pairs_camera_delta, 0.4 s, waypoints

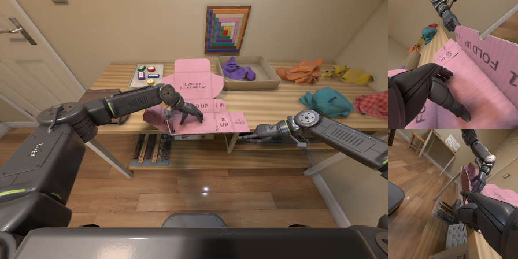R 272 60 585, -20 58 79, -97 -25 -7, 0, tips 26 70 74, 22 121 82, 5 33 54, -8 32 50, -18 31 46. L -14 -37 638, 2 61 79, -99 11 -6, 81, tips 13 10 103, 18 -89 104, 3 -89 105, -10 -90 102, -23 -87 86. Base. Head 0 52. Camera 1293, 0 -62 -79

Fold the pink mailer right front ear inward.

R: position x=-34 y=-1 z=+4 rotation rx=-0.1 ry=-0.3 rz=-0.3 grip=+1 thumb thumb_x=+0 thumb_y=+0 thumb_z=+0 index index_x=+0 index_y=+2 index_z=-3 middle middle_x=+0 middle_y=+0 middle_z=+0 ring ring_x=+0 ring_y=+0 ring_z=+0 little little_x=+0 little_y=+0 little_z=+0 | L: position x=-1 y=+6 z=+7 rotation rx=-0.8 ry=-1.3 rz=+1.1 grip=-1 thumb thumb_x=+0 thumb_y=-1 thumb_z=+0 index index_x=+0 index_y=+0 index_z=+0 middle middle_x=-1 middle_y=-2 middle_z=+2 ring ring_x=+0 ring_y=+1 ring_z=+0 little little_x=+0 little_y=-1 little_z=+0 | base forward=+0 left=+0 turn_left=+0.0
